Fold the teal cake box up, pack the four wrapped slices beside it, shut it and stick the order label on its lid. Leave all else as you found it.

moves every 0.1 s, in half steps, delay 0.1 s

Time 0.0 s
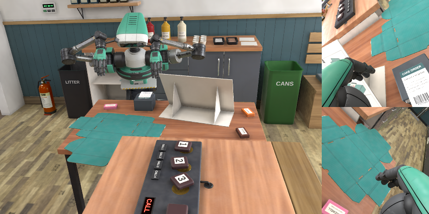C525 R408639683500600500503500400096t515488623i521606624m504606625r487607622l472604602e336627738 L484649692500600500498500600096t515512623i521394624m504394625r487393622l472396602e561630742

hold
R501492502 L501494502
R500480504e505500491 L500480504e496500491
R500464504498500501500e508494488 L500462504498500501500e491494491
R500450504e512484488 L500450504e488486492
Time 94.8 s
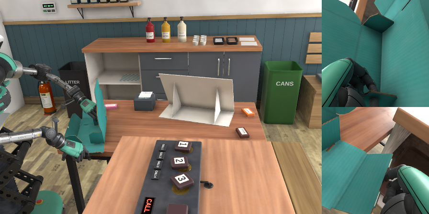C525 R395695532483594531598512516072t515488623i512606623m506544575r490540567l479539560e321622457 L401693620548588507450521584000t514465606i520451606m506454561r490457556l478458551e306639693

R494490545511498504500
R489480534503500501500i502498501
R484476527499500498500
R479476525497504495500
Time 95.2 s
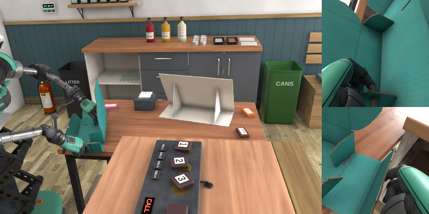C525 R393692542482590540598512518072t515488623i515607623m506544575r490540567l479539560e322623457 L401693620548588506450521584000t514465606i520451606m506454561r490457556l478458551e306639693

R473480528494510492500i503495502
R471486533492516488500i503493502e500498500
R471490538491522484500i503492503e511504506
R473490541487524482500i503492503e524518513
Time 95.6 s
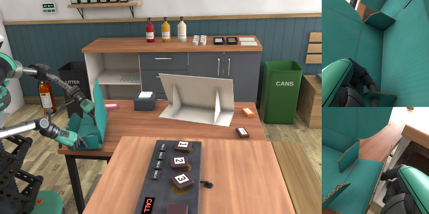C525 R387687546491592538599506509073t515488623i514609622m506544575r490540567l479539560e321622457 L401693620548588507450521584000t514465606i520451606m506454561r490457556l478458551e306639693

R474492545485522481500i503490503e534536522
R474492545482520480500i504489504 L498542505
R476492539482516480500i504487504
R488496526488508488500i504487504
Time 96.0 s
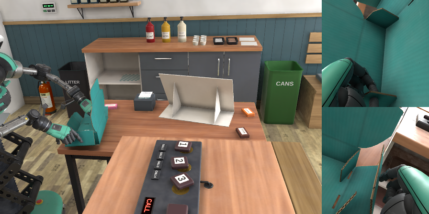C525 R382684553511595528599491492072t515488623i514606623m506544575r490540567l479539560e327628461 L401693620548588506451521585000t513465606i520451607m506454561r490457556l478458551e306639693

Ri503487503
Ri502488503
Ri502488503 L499542507
hold
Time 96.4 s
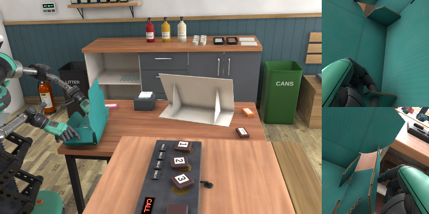C525 R380683556519596522598484488070t515488623i516603624m506544575r490540567l479539560e331632464 L401693619548588507451520585000t514465606i520451607m506454561r490457556l478458551e306639693

hold
hold
Ri501489503
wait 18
Ri501489502
hold
hold
hold
hold
hold
hold
Ri502490502
hold
Ri503490502
hold
Ri503490503
hold
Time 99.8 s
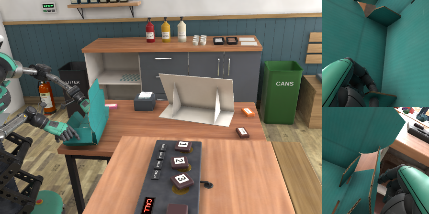C525 R380683556519596522598484488069t515488623i515601625m506544575r490540567l479539560e331632464 L401693619548588506451520585000t514465606i520451607m506454561r490457556l478458551e306639693

R504506505
R512506503
R522506501
R527506501
